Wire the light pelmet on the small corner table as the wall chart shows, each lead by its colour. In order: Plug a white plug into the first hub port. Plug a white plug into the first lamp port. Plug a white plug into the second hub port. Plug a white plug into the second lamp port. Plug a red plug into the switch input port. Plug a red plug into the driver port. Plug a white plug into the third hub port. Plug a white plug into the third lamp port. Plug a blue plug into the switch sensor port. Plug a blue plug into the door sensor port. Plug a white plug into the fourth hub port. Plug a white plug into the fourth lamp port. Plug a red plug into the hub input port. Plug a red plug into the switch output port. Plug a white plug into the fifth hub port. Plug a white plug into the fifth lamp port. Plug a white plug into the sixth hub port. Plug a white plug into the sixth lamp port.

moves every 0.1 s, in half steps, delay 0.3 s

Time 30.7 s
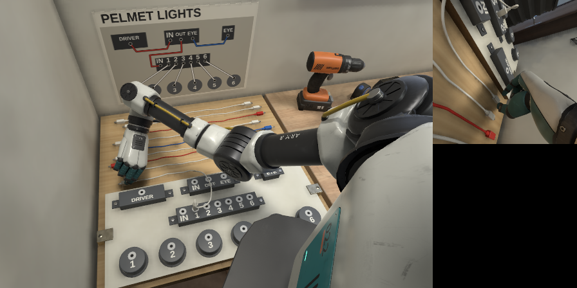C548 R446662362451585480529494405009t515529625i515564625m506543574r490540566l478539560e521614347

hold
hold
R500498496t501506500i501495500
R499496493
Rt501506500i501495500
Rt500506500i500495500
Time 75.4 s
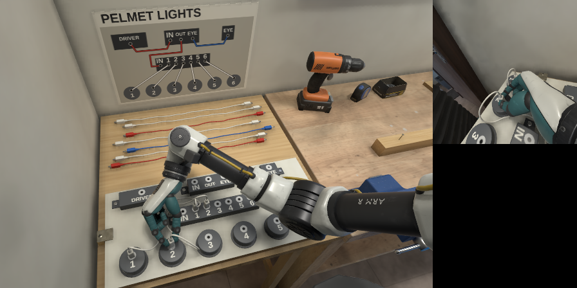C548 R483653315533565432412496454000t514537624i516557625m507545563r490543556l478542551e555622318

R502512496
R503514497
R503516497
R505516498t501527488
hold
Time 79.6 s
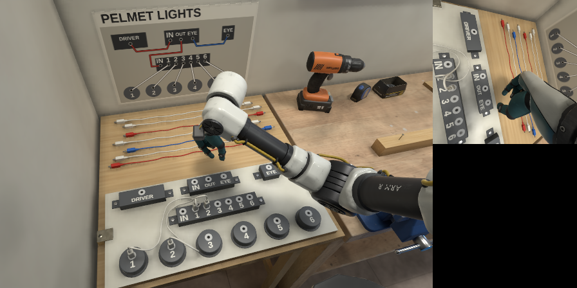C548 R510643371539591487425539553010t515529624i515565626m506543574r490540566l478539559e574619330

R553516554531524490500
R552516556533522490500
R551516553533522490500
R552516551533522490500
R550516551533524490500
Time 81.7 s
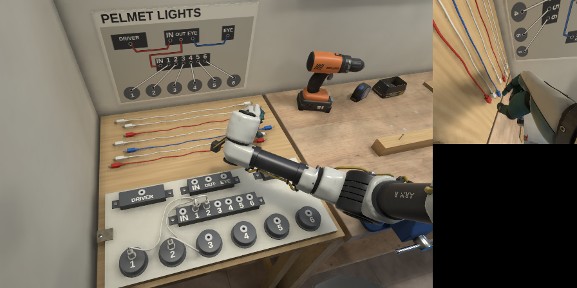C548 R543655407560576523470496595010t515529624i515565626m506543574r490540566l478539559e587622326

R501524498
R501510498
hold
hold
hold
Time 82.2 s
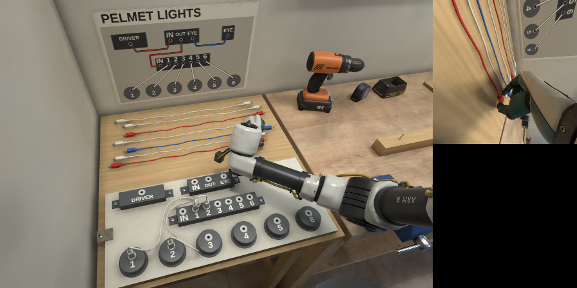C548 R545666406560576523468496595010t515529624i515565626m506543574r490540566l478539559e587624323

R499498502t500504500i500495500
R498498504
Rt500504500i500494500
R500498500t501504500i501494500
Rt501504500i501494500
Rt501500500i501498499
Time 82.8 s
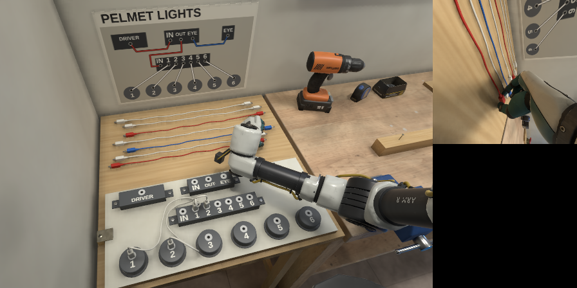C548 R545666407560576523468496595005t514532624i515561626m506543574r490540566l478539559e587624323

Rt501505498i501494497m500500499r500500499
Rt501509497i501490496m500500497r500500497l501500497
Rt501508498i501492498
Rt501505499i500496499m500500497r500500497
R498494499m500500497r500500497l500500498
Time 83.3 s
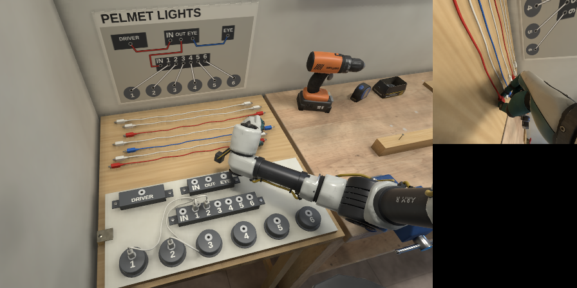C548 R545666407560576524468496595002t514533624i516557625m506543574r490540565l478539559e587623323

R499474502m500500497l500500498
R500450500496498500500m500500497r500501498l500501498
R504432480484496502500
R510428454473492501500
R512440429465488500500i501495498r499501499
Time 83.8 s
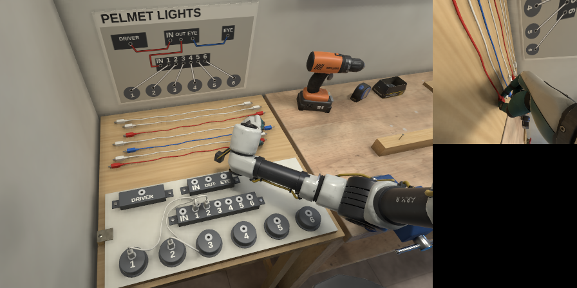C548 R545665407560576523468496595002t514534624i516557626m506544569r490540561l479540555e588623324

R512458413461486498500t501506498i501494498m500500499l500500499
R509472406460486497500t501508498i501493498m500501498r500501498
R505480404460486497500t501509497i501492497m500500497r500501498l500501498
R503486399460486497500t502510497i502491497m500500497r500501498
R502492398460488497500t502511497i502489496m500500498r500501498l500501498
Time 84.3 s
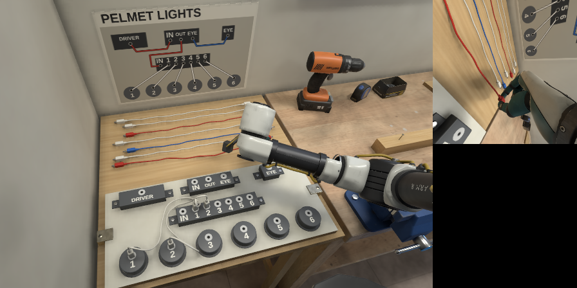C548 R547651395558581511461516591002t515534624i516557625m507544567r490542559l479541554e600615332

R499496399459488499500
R497500398459488499500m500501499
R495500399459486499500
R490498399458486501500
R480490408458486505500
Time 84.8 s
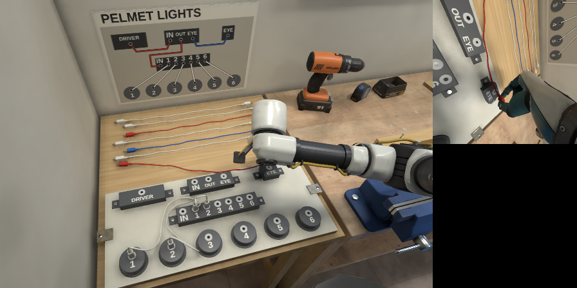C548 R549648370559580492451544575001t515534624i516557625m507544564r490543556l478542551e609607337

R468484420461486509500
R447478448465488515500
R427476472466488522500
R414474497468490527500
R410472510471492531500
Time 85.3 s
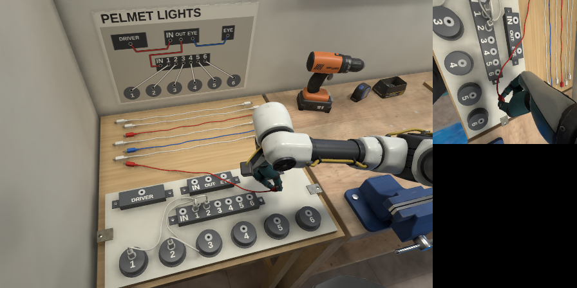C548 R546647347560576473441564550001t515534624i516557625m507545563r490543556l478542551e611603339

R410470521475492532500
R411472528476494535500
R415474530476494535500
R417476533477496536500
R422482533477496536500
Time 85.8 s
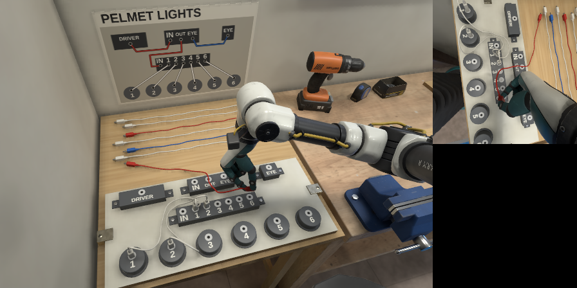C548 R526641345546579459424558527001t515534624i516556625m507545563r490543556l478542551e601603343

R429488532478496534500
R433492532480496535500
R439496530479498537500t501509497i501492497
R448506527479498537500t501508498i501493498
R462516522478496534500t501509497i501492497
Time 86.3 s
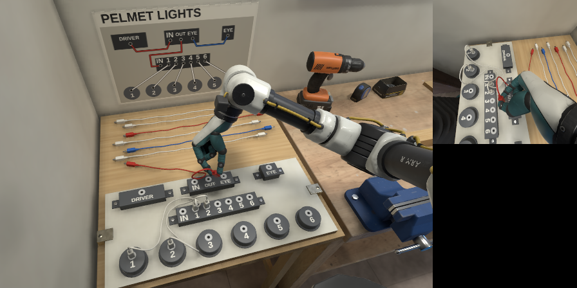C548 R506636353524579444408537513001t515534624i516556625m507545563r490543556l478542551e588605345

R477528516479496532500t501510497i501490497
R491536509481496529500i502489496
R503538503483498523500
R506530501487500518500
R505518498492500512500
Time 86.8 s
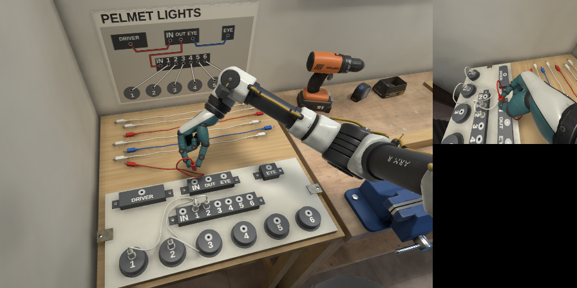C548 R493640360502570429400508505001t515535624i516557625m507545563r490543556l478542551e579606344

R503510497497500507500t501507498i500493498
Rt501504499i500496499m500499501r500500501l501500501
Rm500499502r500499502l501499502
Rm500499503
Rr500499502
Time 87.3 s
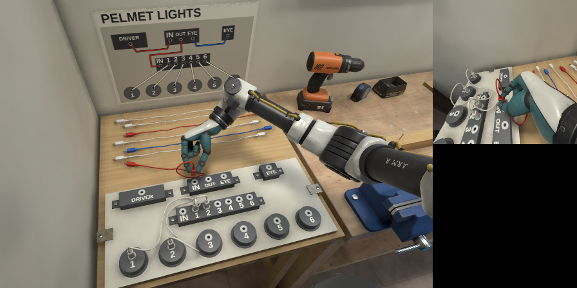C548 R493646360495564423400496504002t515534624i516557625m507545563r490543556l478542551e578607344

hold
R503502497
R506514496
R506522496
R503522497
R501516498
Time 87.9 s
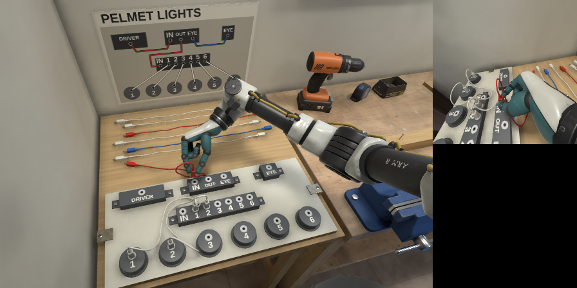C548 R494647360494564423400496504002t515534624i516557626m507544566r490542559l479541553e578607343

R501510498
R500504496
hold
R502500496m500500501l500500501
Rt500506498i501493498
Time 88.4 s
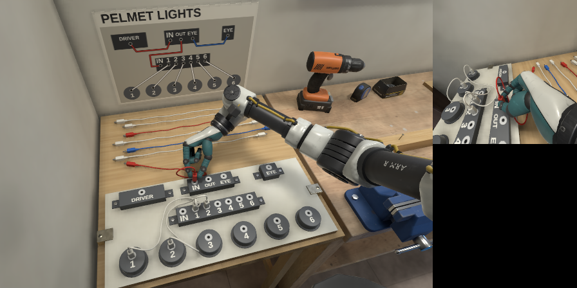C548 R494652360494564423400496504002t515534624i516557626m507544566r490542559l479541553e577609342

Rt500507498i501492498m500500499r499501499l500500499
Rt500508497i501491497m500501498r499501498
Rt501512496i502488495
Rt502521492i504479491r500500499
Rt503528488i505474487m500500499
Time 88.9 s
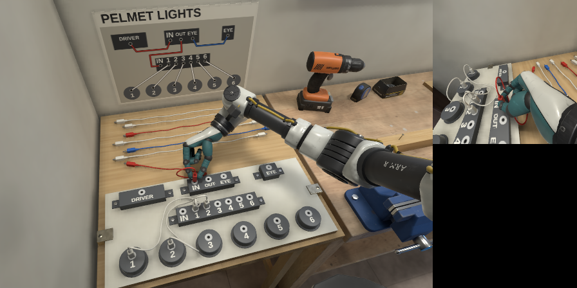C548 R494652360494564423400496504001t515534624i516557626m507544566r490542559l478541553e577609342

R501500498i505474487r500500499l500501499
R501502498t503528488i505473487m500500498
R502502496i505473486r500501499
R500504496r500501499
hold
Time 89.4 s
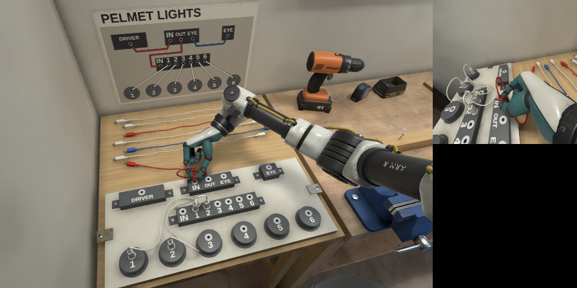C548 R494653360494564423400496504000t515535624i517556625m507545564r490542557l478541552e576609342

hold
R502502496
hold
hold
R500506496
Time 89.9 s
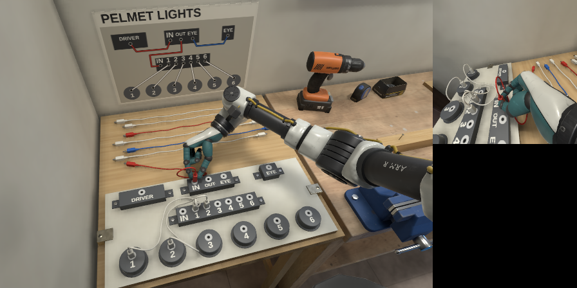C548 R494653360494564423400496504000t515535624i517556625m507545563r490543556l478542551e576609342

R500510496
R500512496
R502514496
R502516496
R502516495
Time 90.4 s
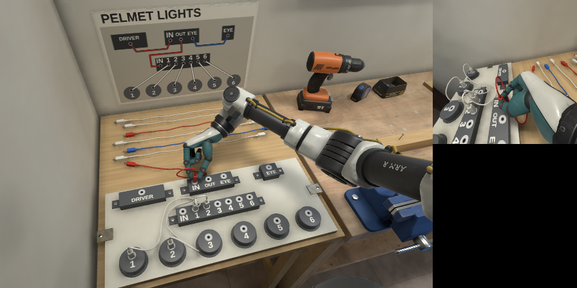C548 R494653360494564423400495504000t515535624i517556625m507545563r490543556l478542551e576609342

R502514495
hold
hold
R502504495t501521492i504479491
R500500496t500507498i501492498
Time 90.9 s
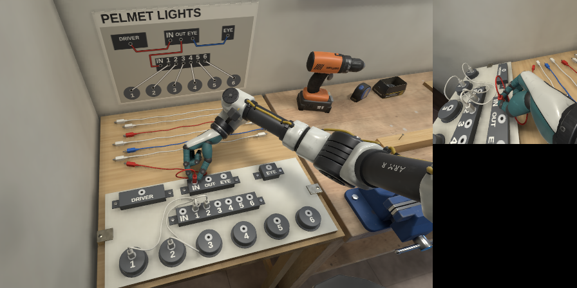C548 R494655360494564423400495504000t516536624i517556625m507545563r490543556l478542551e575609342

R502500496t500499500i500501500
R502498495t500497500i500503500
Rt500495500i500504499
Rt500494500i500505499m500499505r500498503l501498502
Rt499497501i499505500m500499504r500499503l500499503
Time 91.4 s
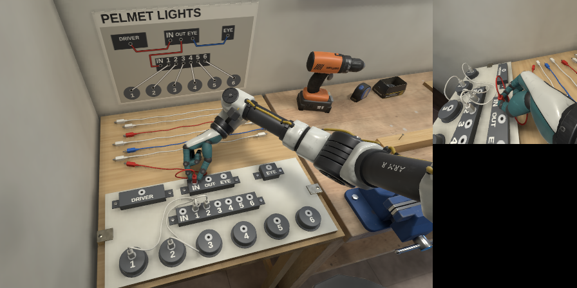C548 R494655360494564423400496504002t516535624i516558626m507545563r490543556l478542551e575609342

Ri499503500m500499507r500498506l501498506
Rm499500504r500500504
R501488507m499501504r500500504l500500503
R501472518502500501500m500500502r500500502l500500502
R501452531505496504500m500500502r500500502l500500502
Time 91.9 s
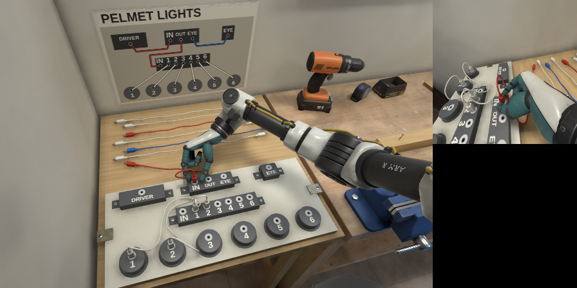C548 R494655360494564423400496504010t516529625i515565625m507544568r490541560l478540555e576610341

R502436536511490509500m500500502
R502434534518486514500m500500502r500499501
R501448522523482517500m500500502r500499501
R501466513525482518500
R499476513527480518500
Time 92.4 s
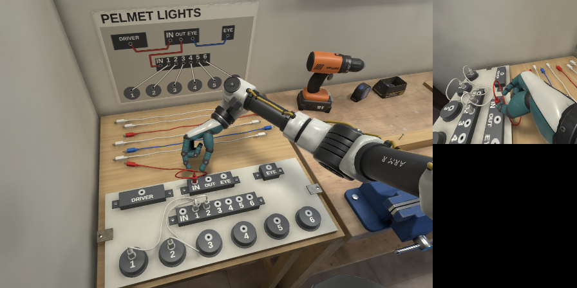C548 R495647366495566425400493501010t515529625i515565625m506544572r490541565l478539559e575606345

R497484512526482520500
R494490508526482520500
R494496508525482518500
R492498508527480518500
R491500509526480520500
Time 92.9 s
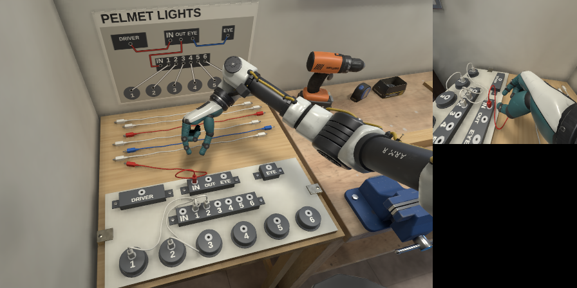C548 R494640372494580441404479482010t515529625i515565625m506544574r490540566l478539559e574602348

R492504508526482520500
R494504508523484517500
R495502506520488513500
R497500503513492510500
hold
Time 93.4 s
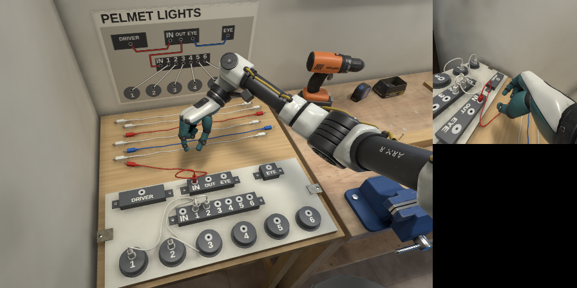C548 R492641375488590458413470462010t515529625i515565625m506544574r490540566l478539559e571601348

hold
hold
B501499505
B505495519
B510491537
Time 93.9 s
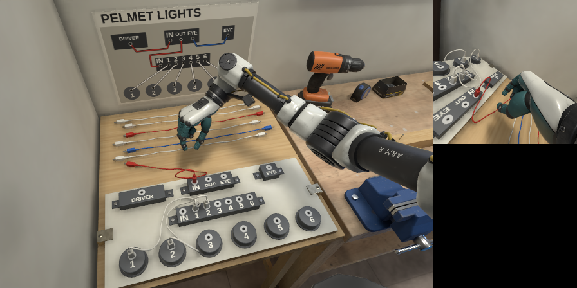C548 R491642377483593466418468453010t515529625i515565625m506544574r490540566l478539559e570601348

B514487550
B516486556
B515487552
B511490538
B505495518
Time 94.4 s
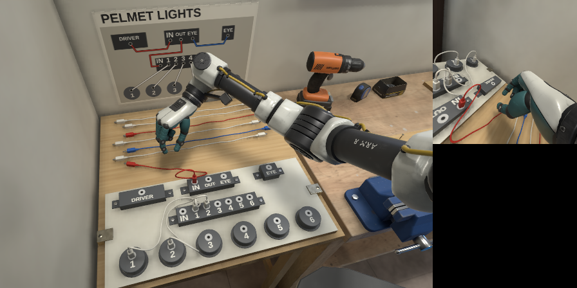C548 R474641373487592464423468445010t515529625i515565625m506544574r490540566l478539559e558601352

hold
hold
hold
hold
hold
